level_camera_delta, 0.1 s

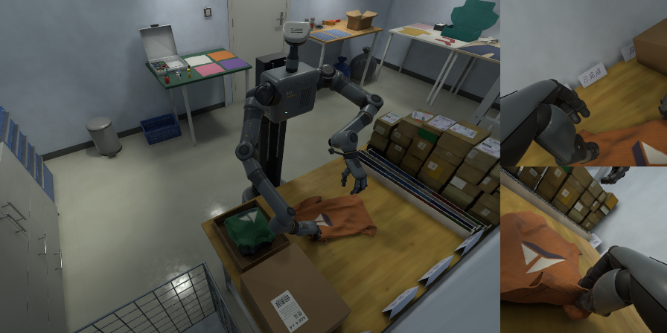R 297 1064 672, 43 90 3, 90 -43 5, 0, tips 15 40 124, 24 52 126, 6 53 125, -13 48 121. L 446 862 789, -11 98 -16, -50 8 86, 40, tips 17 -19 124, 26 -75 125, 6 -75 124, -15 -75 121. Base. Camera 1103, 0 68 73, 100 0 0

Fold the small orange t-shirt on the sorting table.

R500500500500500500500t506531485i498479490m500490495r500500500 L536490494504507497499t500500500i500500500m500499500r500500500 B500500500
